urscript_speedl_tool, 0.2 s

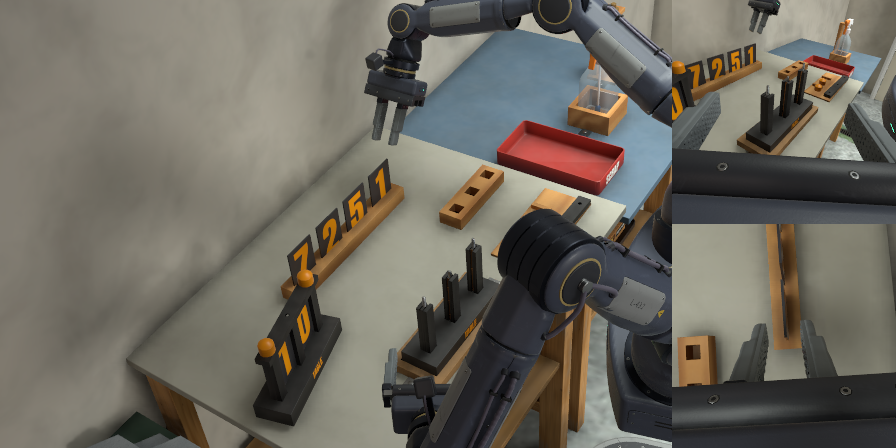R -46 1101 1514, -31 84 -43, -81 1 59, 28. L 8 1018 870, 8 12 99, 100 0 -8, 110. Base. Camera 1259, -9 65 75, 99 13 0

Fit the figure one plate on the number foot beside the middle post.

speedl(in_tool([0.001, 0.001, 0.095, -0.02, -0.03, -0.02]), a=5) # right
rq_move(190) # right
speedl(in_tool([0.000, 0.000, 0.000, 0.00, 0.00, 0.00]), a=5) # left
rq_move(0) # left
set_base([0.000, 0.000, 0.00])
